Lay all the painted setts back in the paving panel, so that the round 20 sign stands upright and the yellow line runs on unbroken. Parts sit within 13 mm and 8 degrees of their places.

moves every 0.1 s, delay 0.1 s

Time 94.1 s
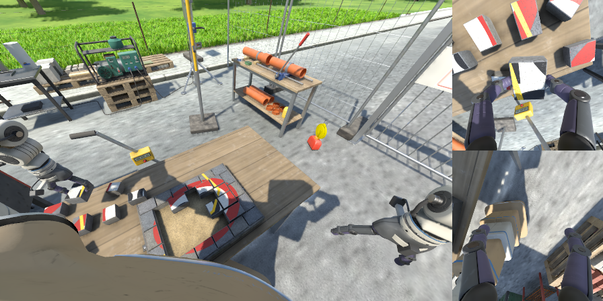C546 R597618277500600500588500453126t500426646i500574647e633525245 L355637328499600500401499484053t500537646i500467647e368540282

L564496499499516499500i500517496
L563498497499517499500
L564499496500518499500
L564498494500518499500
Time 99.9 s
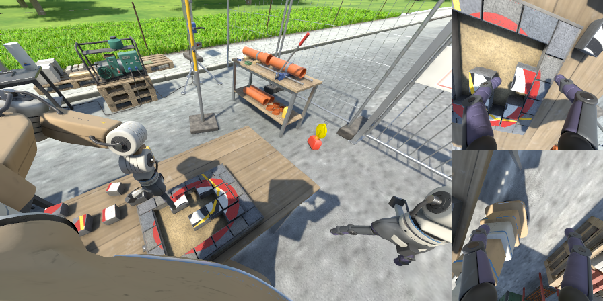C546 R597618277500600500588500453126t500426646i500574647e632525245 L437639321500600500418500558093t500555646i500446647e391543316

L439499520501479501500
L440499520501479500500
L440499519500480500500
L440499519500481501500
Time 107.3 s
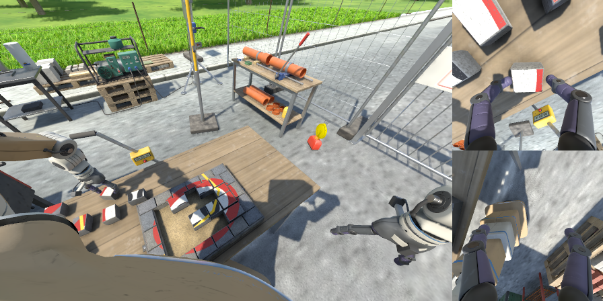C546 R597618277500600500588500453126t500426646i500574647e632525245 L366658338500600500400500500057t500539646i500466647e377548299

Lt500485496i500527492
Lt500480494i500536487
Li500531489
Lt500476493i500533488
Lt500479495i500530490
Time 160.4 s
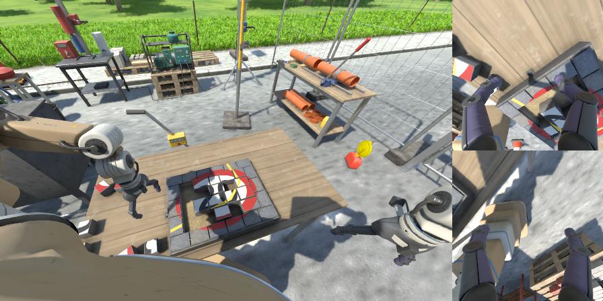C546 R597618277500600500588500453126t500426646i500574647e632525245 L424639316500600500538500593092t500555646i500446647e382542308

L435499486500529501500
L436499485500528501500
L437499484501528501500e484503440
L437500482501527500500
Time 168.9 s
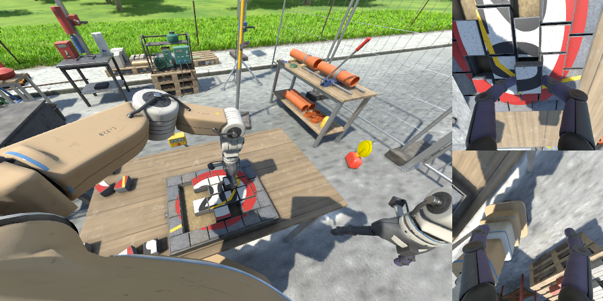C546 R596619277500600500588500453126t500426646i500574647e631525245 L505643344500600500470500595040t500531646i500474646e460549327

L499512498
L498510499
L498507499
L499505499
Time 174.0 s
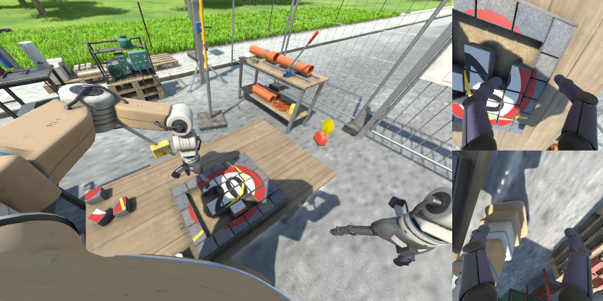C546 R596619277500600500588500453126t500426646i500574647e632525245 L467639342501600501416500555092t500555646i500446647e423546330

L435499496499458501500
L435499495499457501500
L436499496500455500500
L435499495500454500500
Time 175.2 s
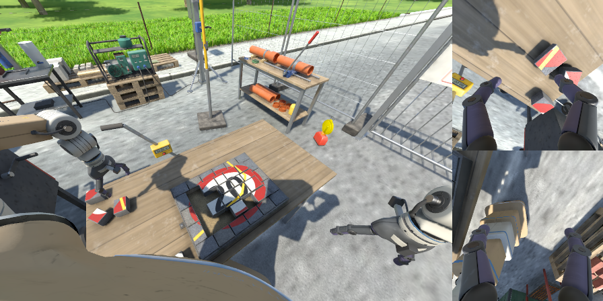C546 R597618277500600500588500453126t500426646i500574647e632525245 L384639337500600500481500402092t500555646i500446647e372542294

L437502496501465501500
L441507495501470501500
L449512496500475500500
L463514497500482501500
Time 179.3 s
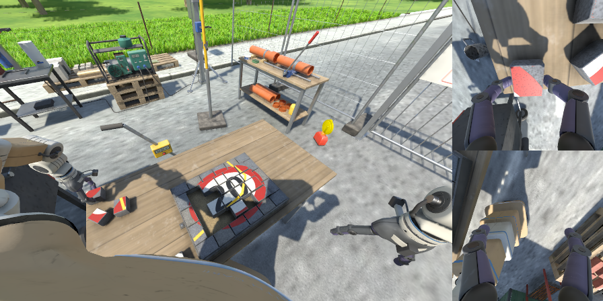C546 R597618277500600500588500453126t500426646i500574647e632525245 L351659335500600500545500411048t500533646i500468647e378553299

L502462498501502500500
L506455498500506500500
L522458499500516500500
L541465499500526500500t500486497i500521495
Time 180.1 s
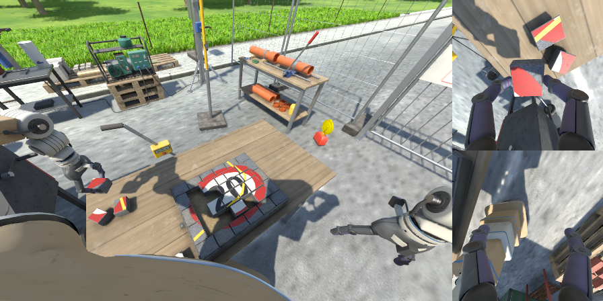C546 R597618277500600500588500453126t500426646i500574647e632525245 L373636335499600501492501400048t500533646i500468647e370539288

L560498499500547499500
L556499498500546500500t500488497i500520495
L555498498500546500500
L554497499499545500500i500519495e518508528
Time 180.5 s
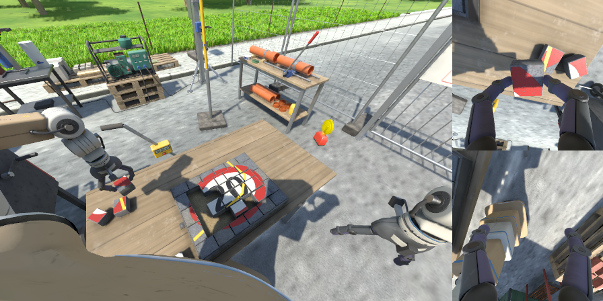C546 R597618277500600500588500453126t500426646i500574647e632525245 L398636335499600501429500429048t500533646i500468647e373542294

L556497499499547499500t500487497e523507532
L556498499500547500500i500520495
L557498498500547500500
L559497498500546499500e540502537
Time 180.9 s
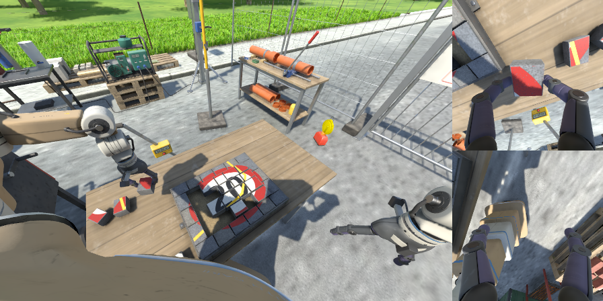C546 R597618277500600500588500453126t500426646i500574647e632525245 L421636335500600501400500491049t500533646i500468647e382545307

L562498498500546499500e548495539
L561499499500544500500e554491537
L561501499500540500500e558496532
L555504499500533500500e554503523
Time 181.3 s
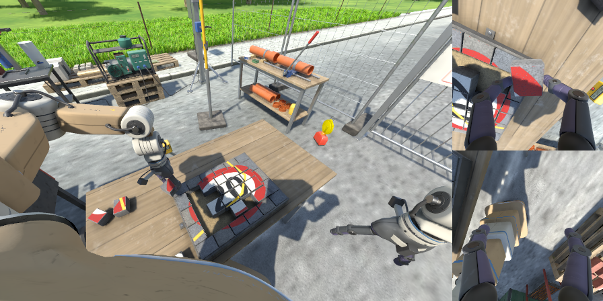C546 R597618277500600500588500453126t500426646i500574647e632525245 L447637335500600500418500557048t500533646i500468647e401545322

L541507497500524499500e541506514
L525508498500515499500
L511504499
hold
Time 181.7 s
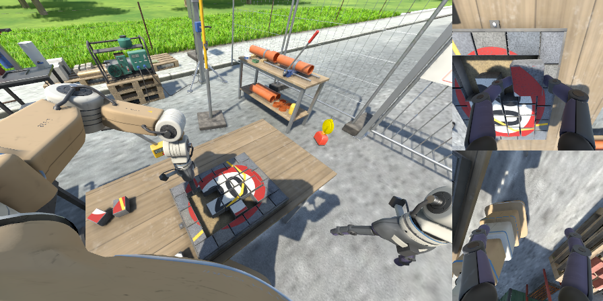C546 R596618277500600500588500453126t500426646i500574647e631525245 L465640335500600500445500583048t500533646i500468647e418546329

hold
L499497499501500500500
hold
hold
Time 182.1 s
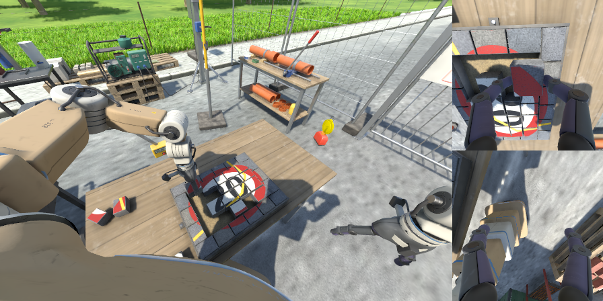C546 R597618277500600500588500453126t500426646i500574647e632525245 L466640335500600500446500584048t500533646i500468647e419546330

hold
hold
L499498499
L498499500
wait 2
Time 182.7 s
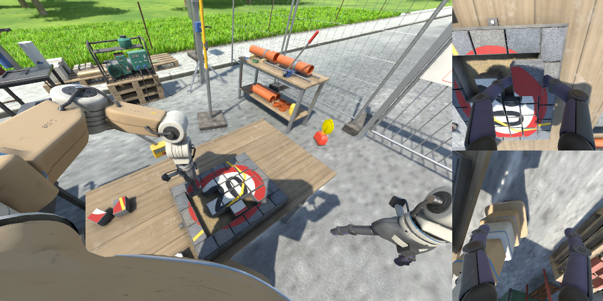C546 R596618277500600500588500453126t500426646i500574647e632525245 L466641335500600501446499584048t500533646i500468647e419546330

hold
L499502498
L498507499499501500500
L498513499
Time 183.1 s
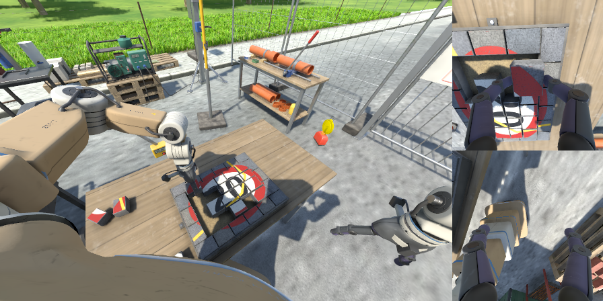C546 R596618277500600500588500453126t500426646i500574647e632525245 L465642335500600500446500584048t500533646i500468647e419547329

L498516499
L499515499
L499513499
L500511498
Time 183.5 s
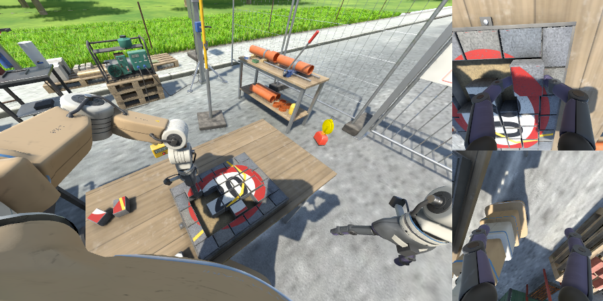C546 R596618277500600500588500453126t500426646i500574647e632525245 L465649335500600499447500585048t500533646i500468647e420551329

L500508499
L500504499
L499502499
L499500499
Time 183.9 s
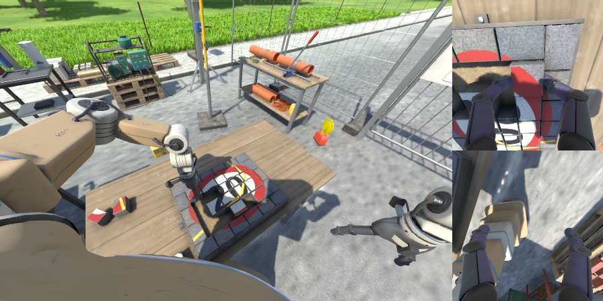C546 R596618277500600500588500453126t500426646i500574647e632525245 L465653335500600499447500585048t500533646i500468647e420554329

hold
hold
Lt500491498i500515496
L500497499t500497499i500505499
L500491499t500501500i500499500
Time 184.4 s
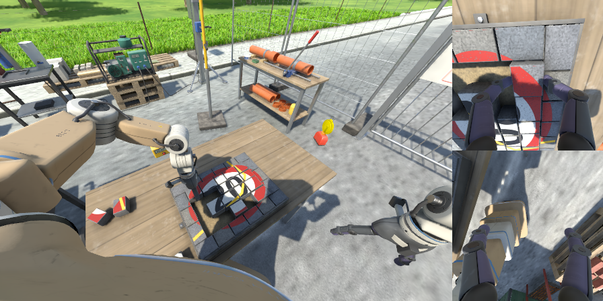C546 R596618277500600500588500453126t500426646i500574647e632525245 L465653335500600500447500585049t500533646i500468647e420554329

L498482499t500503500i500497500
L493474497500498500500t500505500i500495500
L485470495500496500500t500516500i500484500
L468474491500493500500t500520500i500479500
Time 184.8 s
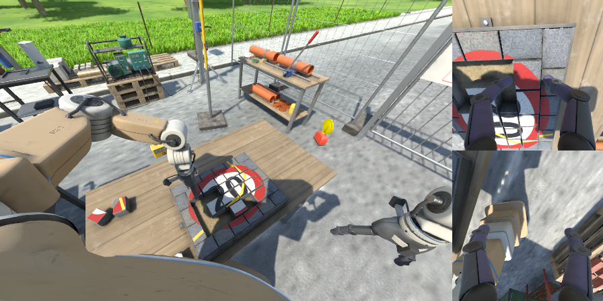C546 R596618277500600500588500453126t500426646i500574647e632525245 L464647335500600500446500584054t500536646i500465647e418551329

L453482487499491500500
L443490485499490500500
L439496484500489500500t500502500e447493468
L438499483500487500500e449492462
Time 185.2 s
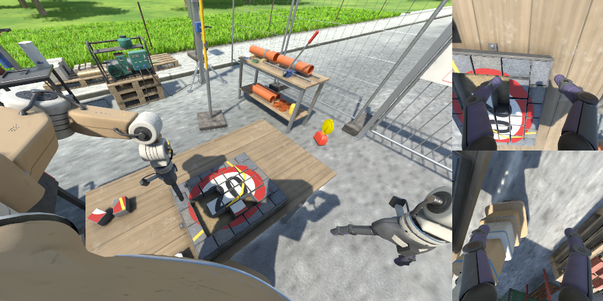C546 R596618277500600500588500453126t500426646i500574647e632525245 L446639330500600500436500577093t500555646i500445647e399545321

L438499483500486500500
L438499484500486500500
L439499483499486501500
L437499483500486501500
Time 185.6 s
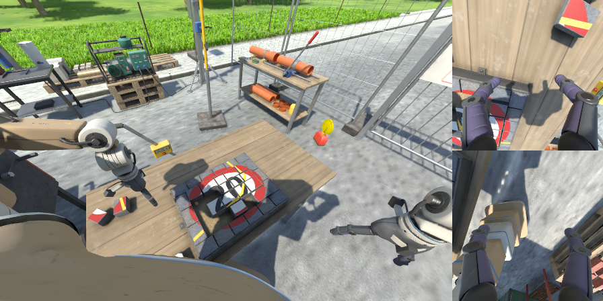C546 R597619277500600500588500453126t500426646i500574647e632525245 L419640324501600500422501562095t500556646i500444647e378543302

L438499483500487501500
L439501484500487501500
L440503484500488500500e489495461
L443509484500490500500e492498470
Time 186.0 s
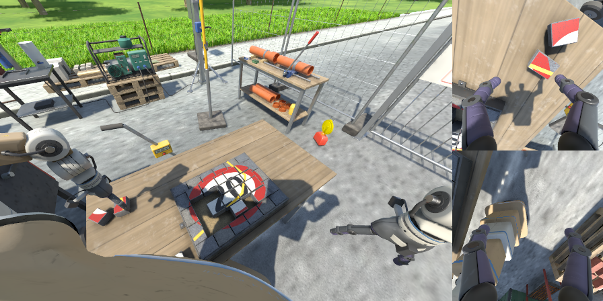C546 R597619277500600500588500453126t500426646i500574647e632525245 L392640317501600500411501545095t500556646i500444647e367539281

Re501501500 L450514486500491501500e496500482
L465516490500494501500
L481514494501496501500
L492508497
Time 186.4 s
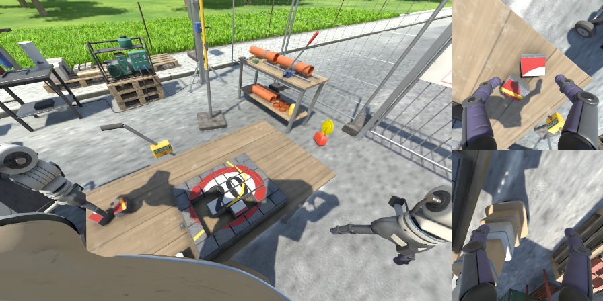C546 R597618278500600500588500453126t500426646i500574647e633526246 L372646312501600499406501533095t500556646i500444647e365539272

hold
L500499498
hold
L501500499t500492500i500505500
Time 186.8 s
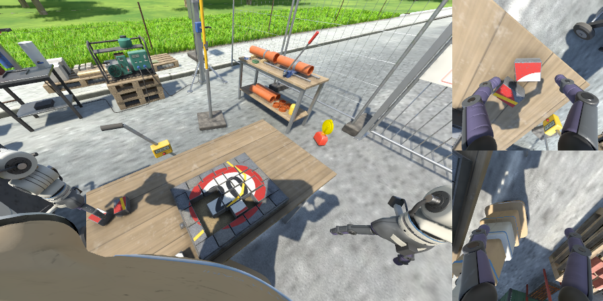C546 R597619277500600500588500453126t500426646i500574647e632526245 L369649311500600500405500532095t500556646i500444647e365539273

L501507499t500486500i500511500
L501515499i500511500
L500518499500501501500t500494500i500511500
L500518499t500498500i500512500
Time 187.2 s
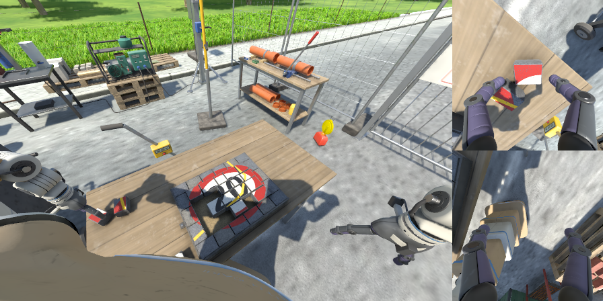C546 R597619278500600500588500453126t500426646i500574647e632526246 L369652311500600500405500532074t500544646i500453647e366540276

L501514499t500497500i500511500
L501509498t500495500i500505500
L501504498i500504500
Lt500495500
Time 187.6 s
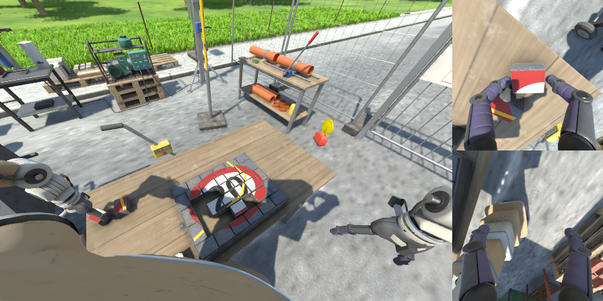C546 R597619277500600500588500453126t500426646i500574647e632526245 L369659311500600500405500532059t500540646i500465647e367542281

Lt500495500
Lt500489498i500517496
Lt500478494i500534489
Lt500472491i500541483
Lt500476493i500536487
Lt500478494i500532489
Lt500481496i500528492
Lt500483496i500526493
L501497499t500485497i500524494
L502497499i500522494
Lt500486497
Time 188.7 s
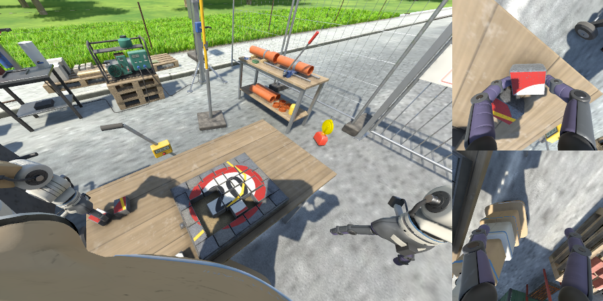C546 R597619277500600500588500453126t500426646i500574647e632526245 L369660311500600500405500532052t500535646i500467647e367542282

Li500521495
hold
hold
L501488499
L501476499500500499500
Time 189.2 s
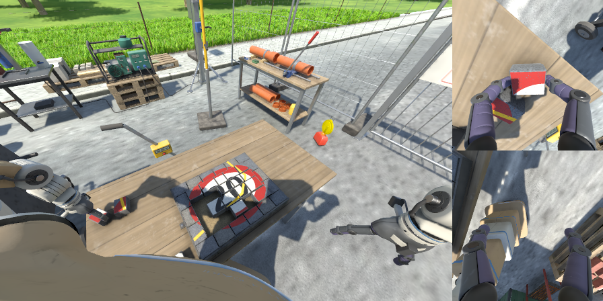C546 R597619277500600500588500453126t500426646i500574647e633526245 L370659311499600500405500532052t500536646i500467647e368542282

L502461499
L505451500500501500500
L519455504500504500500
L537468508500506500500
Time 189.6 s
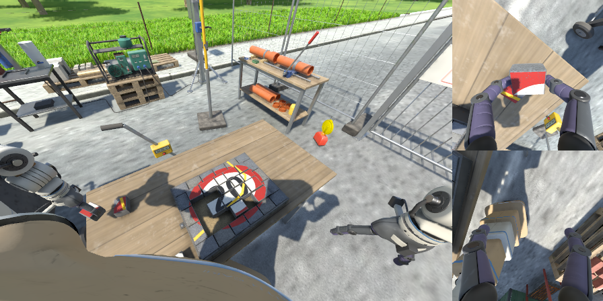C546 R597619277500600500588500453126t500426646i500574647e633526245 L372643311500600500406500533052t500536646i500467647e365538271

L552481512500508500500
L561490512500510500500
L565495510500511499500
L565497507499512499500
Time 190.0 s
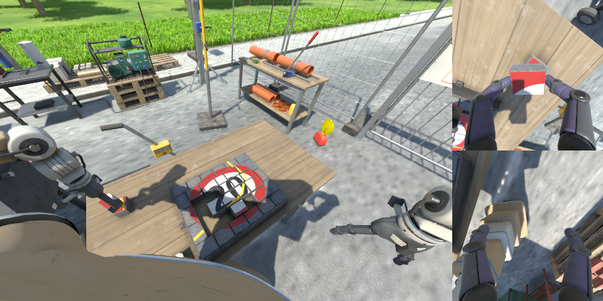C546 R597619278500600500588500453126t500426646i500574647e632526245 L394636316500600500411499545052t500536646i500467647e366538277

L567498505499512499500
L567498503500513500500
L565497500500513500500e539508556
L566497498500513499500
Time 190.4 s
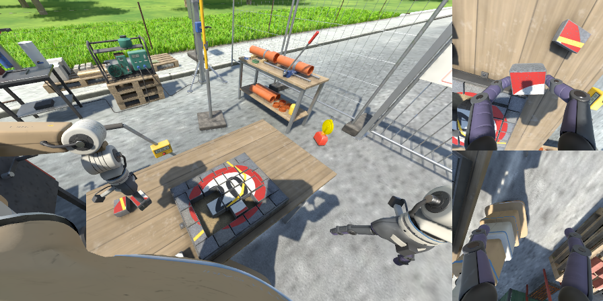C546 R597619277500600500588500453126t500426646i500574647e632526245 L422636319500600500421500561052t500536646i500467647e376543299

L566497496500512499500
L566498492500512499500e564501547
L566498491500512499500e572492542
L565499490500511499500e575490533
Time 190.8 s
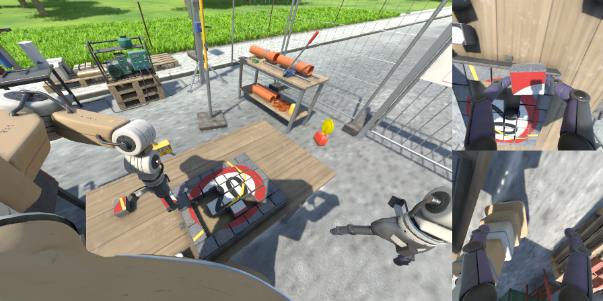C546 R597619277500600500588500453126t500426646i500574647e632525245 L450636317500600500434500575052t500536646i500467647e399545321

L559502488500509500500e571501520
L553506488500508500500e562507511
L539509489500506499500
L524508492500503499500
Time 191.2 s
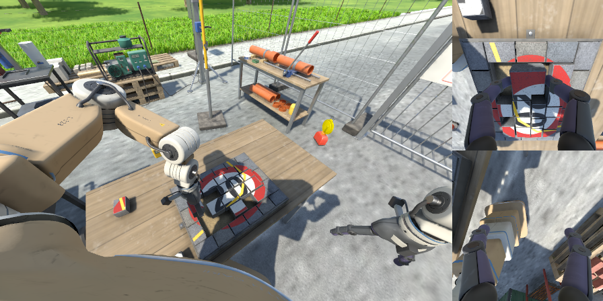C546 R596619277500600500588500453126t500426646i500574647e631525245 L474639313499600500444499583052t500536646i500467647e429545332

L511505496500502499500
hold
L499498500500500499500
hold
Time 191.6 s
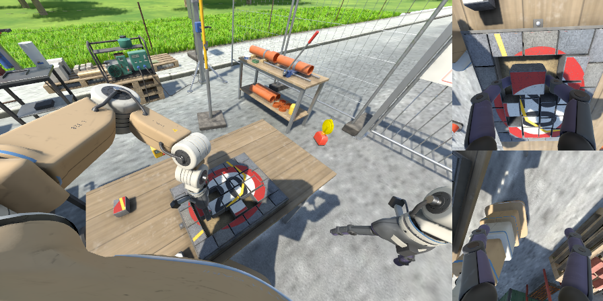C546 R596619277500600500588500453126t500426646i500574647e632525245 L479641312500600500446500584052t500536646i500467647e437547332

L499498499
hold
L498501499
L497505499
